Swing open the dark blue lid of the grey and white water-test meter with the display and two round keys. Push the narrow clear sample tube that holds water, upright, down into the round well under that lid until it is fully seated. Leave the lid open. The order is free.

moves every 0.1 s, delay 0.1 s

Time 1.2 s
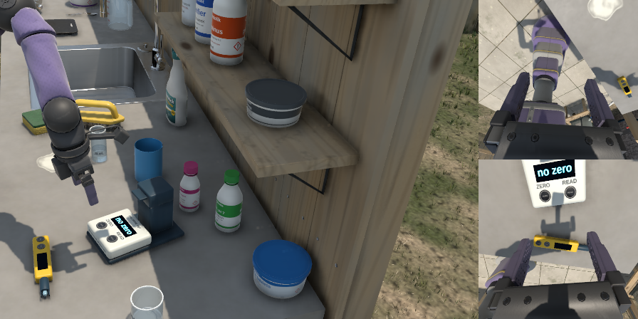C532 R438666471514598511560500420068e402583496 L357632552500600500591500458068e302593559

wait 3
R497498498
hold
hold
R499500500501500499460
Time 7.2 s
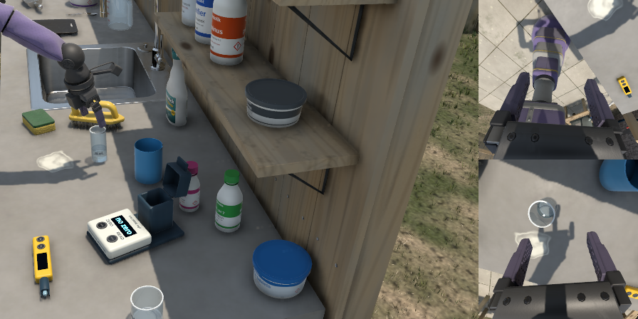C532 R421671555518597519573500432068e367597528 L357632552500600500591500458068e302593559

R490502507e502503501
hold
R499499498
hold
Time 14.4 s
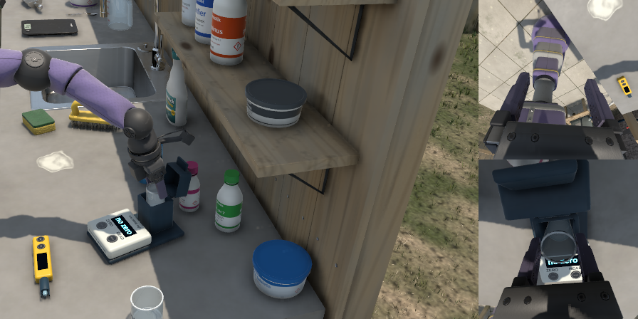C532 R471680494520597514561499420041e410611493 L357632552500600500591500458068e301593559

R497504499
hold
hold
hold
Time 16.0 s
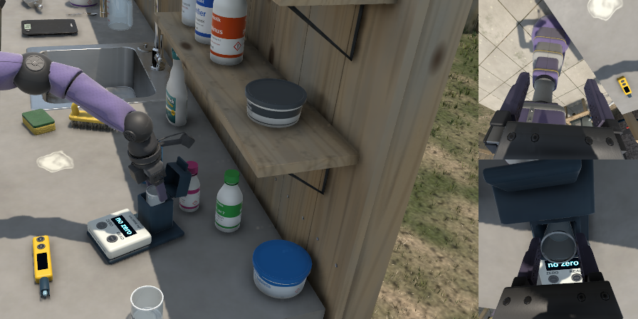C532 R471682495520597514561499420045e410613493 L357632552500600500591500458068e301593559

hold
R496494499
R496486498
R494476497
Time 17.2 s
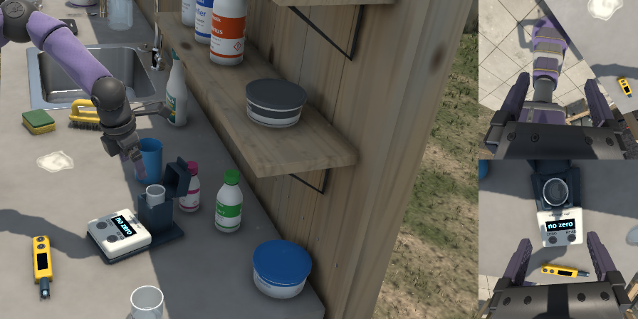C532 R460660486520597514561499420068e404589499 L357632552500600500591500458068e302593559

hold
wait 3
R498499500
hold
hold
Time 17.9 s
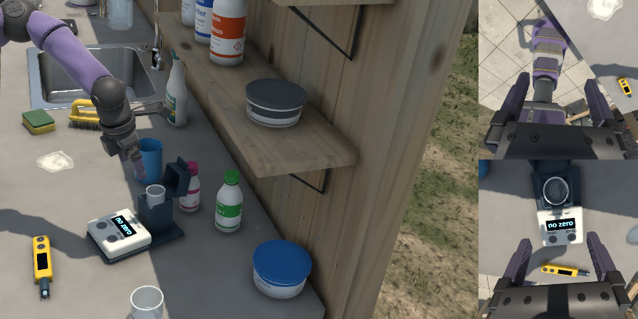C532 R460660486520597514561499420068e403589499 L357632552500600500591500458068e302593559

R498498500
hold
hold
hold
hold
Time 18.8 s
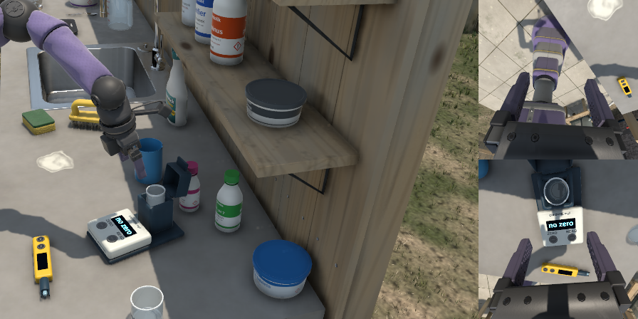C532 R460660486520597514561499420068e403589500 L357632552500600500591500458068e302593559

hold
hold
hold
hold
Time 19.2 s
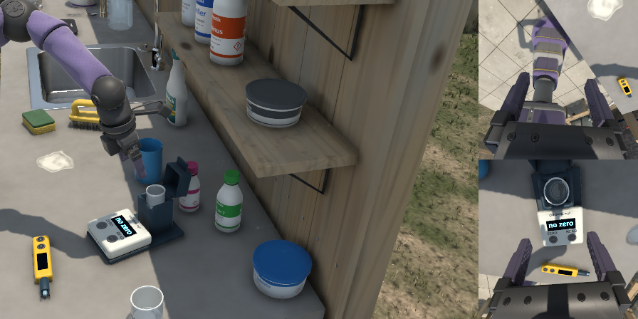C532 R460660486520597514561499420068e403589500 L357632552500600500591500458068e302593559

done
